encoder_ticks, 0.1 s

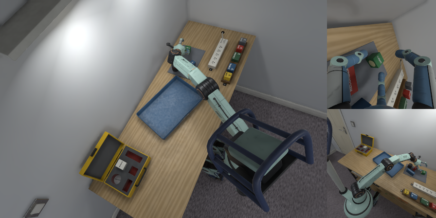R joints 30 49 46 125 -48 -42, 600 -541 968, 15 -84 -52, -77 -42 47, 73, tips 0 -44 147, 38 22 146, -39 22 147. Torso joints 145. Base. Camera 123 391 2085, 30 -33 -90, -89 -44 -14
2392,2605,2569,3473,1507,1569,73,0,-44,147,38,22,146,-39,22,147,145,0,0,2048

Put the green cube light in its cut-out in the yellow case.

2423,2683,2433,3522,1464,1527,73,0,-44,147,39,23,146,-38,23,147,145,0,0,2048
